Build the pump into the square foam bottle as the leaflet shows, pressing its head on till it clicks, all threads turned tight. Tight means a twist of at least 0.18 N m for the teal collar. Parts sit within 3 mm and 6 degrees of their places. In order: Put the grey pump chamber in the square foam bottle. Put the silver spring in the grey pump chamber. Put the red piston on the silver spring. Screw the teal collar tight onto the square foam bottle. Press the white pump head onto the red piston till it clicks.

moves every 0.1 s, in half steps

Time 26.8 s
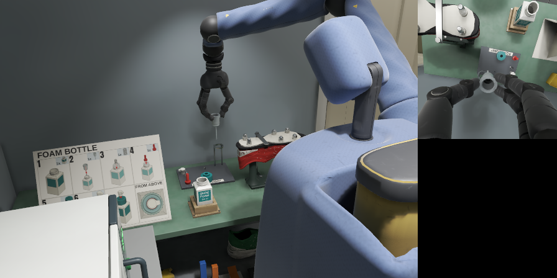C525 R503629593500600501406500467027t500474676i515523678m485524678e601522542

R477504391e511494497
R477510391e506498501
R474508389e501500503
R474508389e496502502
R475510390497500501500e493504500
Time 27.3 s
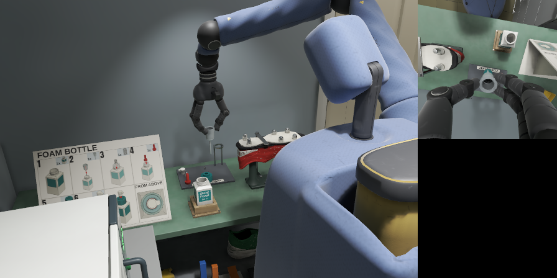C525 R496632562499600501406499467027t500474676i515523678m485524678e603520541

R475508390e491504499
R475508390e487504499
R476508388497500501500e481504500
R479508399e481504500
R483506420e483504501
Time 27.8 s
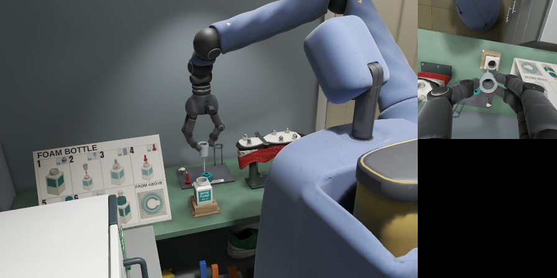C525 R490634535498600500405498467027t500474676i515523678m485524678e598519540

R487504448e487506502
R494500475
hold
R498498499499500502500
hold
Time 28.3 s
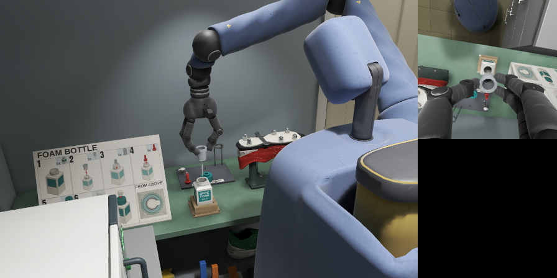C525 R489635531497600499405497467027t500474676i515523678m485524678e597520539

R499498497
hold
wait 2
R497522498
R494546499
R494562499e479532523
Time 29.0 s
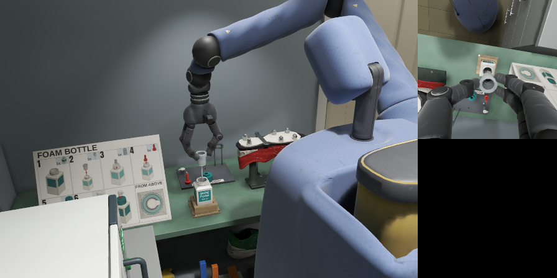C525 R488639531498600499406497467027t500474676i515523678m485524678e596523542

R497562498
R498564496
R499564497
R501562498e483536520
R499554497
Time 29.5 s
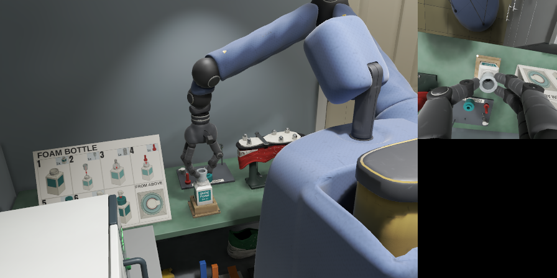C525 R488658531498600499405498467027t500474676i515523678m485524678e591531547

R499542497
R499528497
R499514497
hold
hold
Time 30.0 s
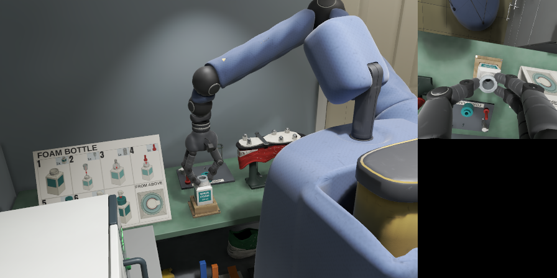C525 R488664531497600499405497467027t500474676i515523678m485524678e589535550

Rt500507498i500494498m500494498
Rt500501500i500499500m500499500
Rt500498500i500502500m500501500
Rt500497500i500503500m500503500
Rt500496500i500504500m500504500
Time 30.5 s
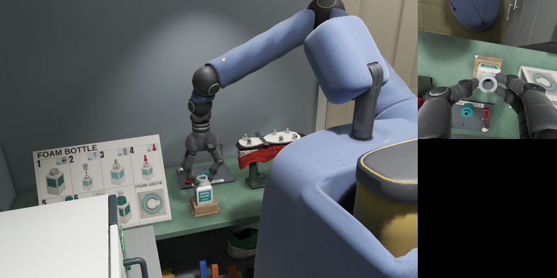C525 R488664531498600499405497467033t500471676i515526678m485527678e589535550

Rt500492500i500509500m500509500
Rt500494500m500507500
hold
hold
hold
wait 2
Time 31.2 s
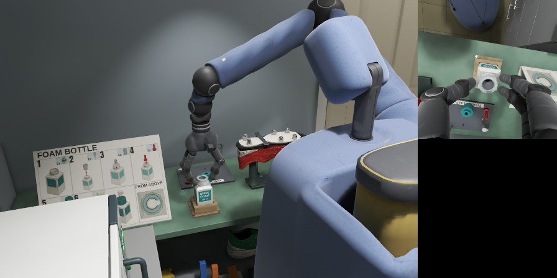C525 R488664531497600499405497467047t500464676i515534678m485534678e589535550

R498466499501498498500t500508500i500491500m500491500
R497438501502492497500t500501500i500498500m500498500e504462474
R491436515502466497500t500506499i500495499m500494499e499454467
R488456532502434497500t500505500i500494500m500494500e489462468
R484486546501416498500t500504500i500495500m500495500e482476475
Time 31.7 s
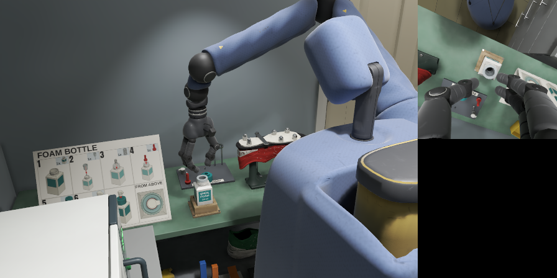C525 R487653534500600500416500445035t500471676i515528678m485528678e589527543

R482510550501410498500t500504500i500495500m500495500e478486482
R482522550500408500500t500501500i500498500m500498500e474494485
R483522548500408500500m500498500e473494484
R483522548500406500500t500502499i500498499m500497499e470494484
R483520548502406501500t500500501i500499500m500499500e468494483
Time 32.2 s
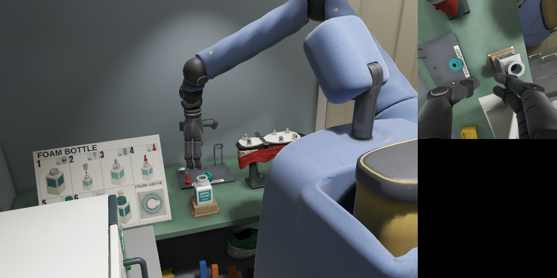C525 R482658549501600499493499400026t500474676i515523678m485522678e583523538

R482522550502406501500t500502500i500498500m500498500e465496481
R484522551502404501500t500507498i500494498m500494498e463498480
R484522551502404501500t500501500i500499500m500499500e458500480
R481522551502404501500i500501501m500502501e456502480
R481522551500402500500t500498501i500503501e454504479
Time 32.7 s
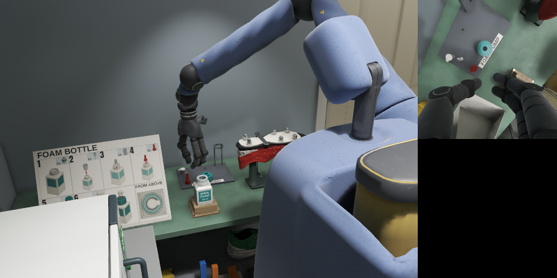C525 R478665564501600500572499431022t500476676i515521678m485521678e573522532

R483522552500402500500e451508480
R484522551502402501500m500501500e451510480
R482522550501404503500e451514480
R483522548501406503500
R483522548502410501500e458526496
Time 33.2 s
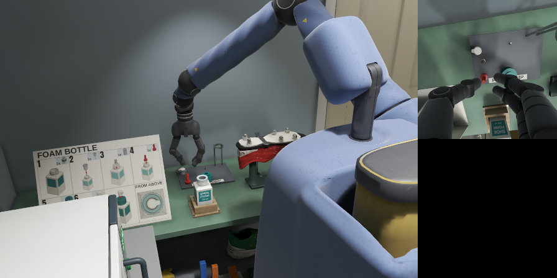C525 R473671578500600500599500511024t500476676i515522678m485522678e560524526

R485524540502424501500e472536516
R490534529500444500500e484542527
R495532516500466500500e492536525
R497514505502486501500
R499500497
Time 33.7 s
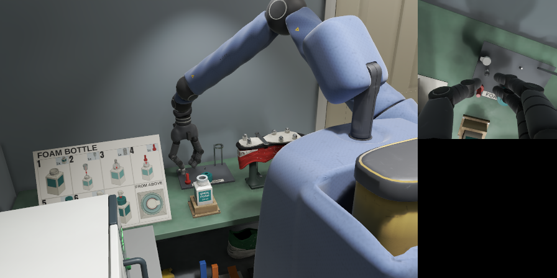C525 R471678584500600500589500546024t500476676i515522678m485522678e556531530

hold
hold
hold
hold
hold
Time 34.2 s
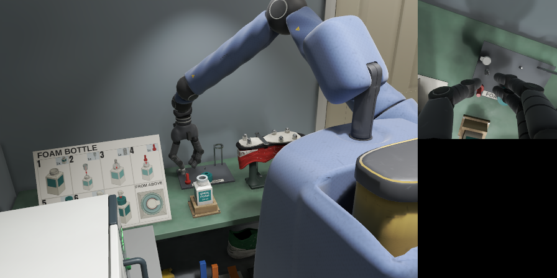C525 R471678583500600500589500546024t500476676i515522678m485522678e556531530

R497518498500508500500e500530523
R495538501500514500500e504550544
R496548502500512500500e505558550
R497540501e504550540
R498522496e502534524
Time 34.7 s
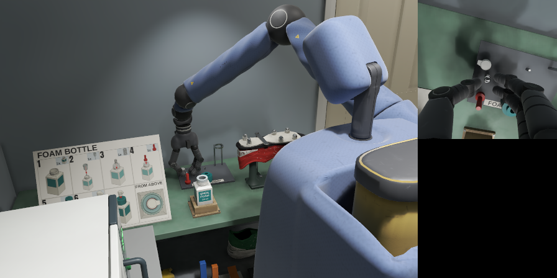C525 R471688584500600500592500539024t500476676i515522678m485522678e558540538

R500504496
hold
hold
hold
hold
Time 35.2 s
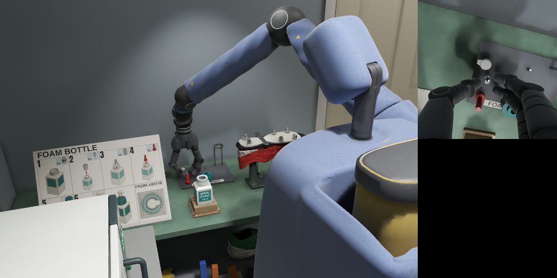C525 R471688584500600500592500539024t500476676i515522678m485522678e558541539

hold
Rt500504500i500496500m500495500
hold
Rt500504500i500496500m500495500
Rt500504500i500495500m500494499
Rt500504500m500494499
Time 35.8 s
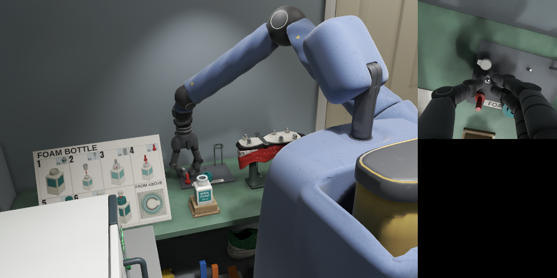C525 R471688584500600500592500539014t500481676i515518678m485517678e558541539

Rt500504500i500495500m500495500
Rt500504500i500495500m500496500
Rt500504500i500495500m500496500
Rt500499500i500501500m500495500
Rt500501500i500498499m500499500
